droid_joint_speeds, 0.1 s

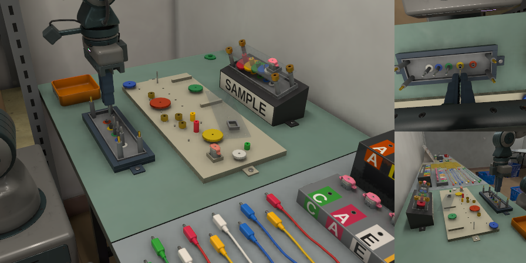R joints 7 -19 10 136 4 63 1, 304 24 904, 0 0 -100, 0 100 0, 2. Torso joints 333. Camera 112 -695 1275, 41 74 -53, 88 -48 1

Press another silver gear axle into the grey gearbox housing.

[0.00, 0.03, 0.00, 0.02, 0.00, -0.06, 0.00, 1.00, 0.000]
